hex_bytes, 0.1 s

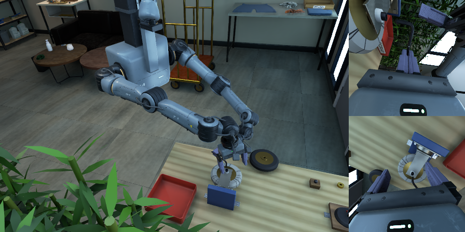R 198 818 707, 16 99 -6, -96 14 -26, 94. L 143 853 817, -78 2 -63, -3 -100 0, 5. Base. Camera 1014, -4 60 80, 100 7 0

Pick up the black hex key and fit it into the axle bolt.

8008008008008008000008087F97FD7E881A7F1FFF800800800
